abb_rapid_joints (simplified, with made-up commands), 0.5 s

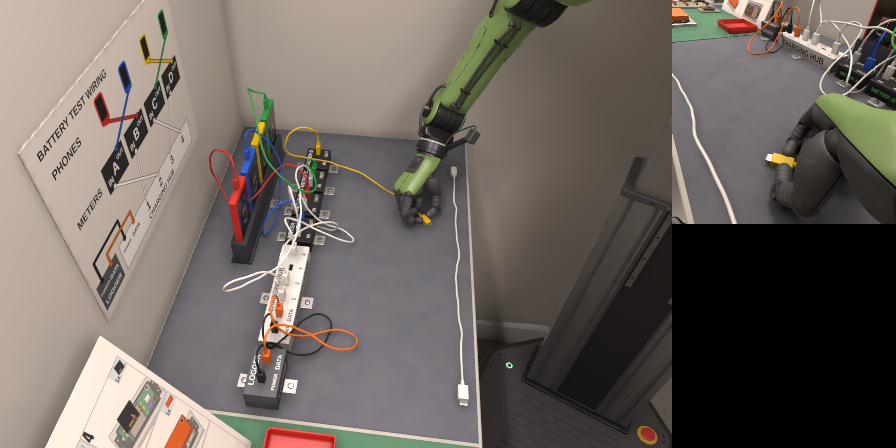R joints -49 39 58 37 75, 78 -443 -4, 22 41 -88, 90 -44 2, 2, tips 18 34 105, 19 58 108, 7 44 72, -10 40 64. Torso joints 896. Base. Camera 838 -174 824, -58 -37 -73, -54 84 0
MoveAbsJ [-48.8,38.5,58.3,37.5,75.4], v10, fine, tool0;
g_MoveTo 1.7;
Set_thumb [17.6,33.9,105.5];
Set_index [18.5,57.5,107.6];
Set_middle [6.7,43.8,72.3];
Set_ring [-10.1,40.4,63.9];
Set_torso [895.6];
Set_base [0.0,0.0,0.0];

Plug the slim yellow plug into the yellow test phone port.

MoveAbsJ [-48.7,38.5,58.4,37.4,75.4], v10, fine, tool0;
g_MoveTo 0.0;
Set_thumb [18.6,41.9,102.5];
Set_index [20.3,49.9,103.9];
Set_middle [6.7,43.8,66.7];
Set_ring [-10.1,40.5,59.3];
